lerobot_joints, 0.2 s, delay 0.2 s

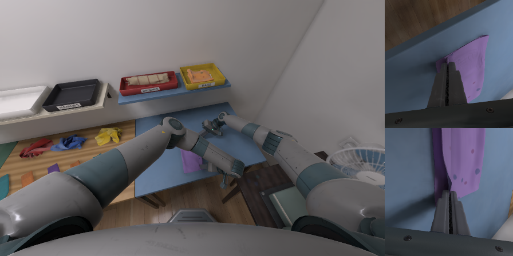R joints 51 20 -75 53 107 -56 -168, 655 -32 24, -8 68 -73, 4 73 68, 2. L joints 63 -17 -125 80 58 -99 -64, 436 -65 30, 34 51 -79, -15 86 49, 2. Torso joints 868. Base. Head 0 52. Camera 132 -3 807, 62 0 -79, 0 -100 0
{"right_j1.pos": 51.5, "right_j2.pos": 19.7, "right_j3.pos": -75.3, "right_j4.pos": 52.6, "right_j5.pos": 106.9, "right_j6.pos": -56.2, "right_j7.pos": -168.2, "right_grip.pos": 2, "left_j1.pos": 63.0, "left_j2.pos": -17.1, "left_j3.pos": -124.6, "left_j4.pos": 79.7, "left_j5.pos": 58.2, "left_j6.pos": -99.1, "left_j7.pos": -64.4, "left_grip.pos": 2, "t1.pos": 868.4, "forward.pos": 0.0, "left.pos": 0.0, "turn_left.pos": 0.0, "pan.pos": -0.1, "tilt.pos": 51.7}

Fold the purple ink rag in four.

{"right_j1.pos": 51.6, "right_j2.pos": 19.4, "right_j3.pos": -75.2, "right_j4.pos": 52.3, "right_j5.pos": 106.9, "right_j6.pos": -56.3, "right_j7.pos": -168.2, "right_grip.pos": 9, "left_j1.pos": 63.2, "left_j2.pos": -16.7, "left_j3.pos": -124.6, "left_j4.pos": 80.3, "left_j5.pos": 58.2, "left_j6.pos": -99.1, "left_j7.pos": -64.2, "left_grip.pos": 13, "t1.pos": 868.4, "forward.pos": 0.1, "left.pos": 0.0, "turn_left.pos": 0.0, "pan.pos": -0.1, "tilt.pos": 51.6}
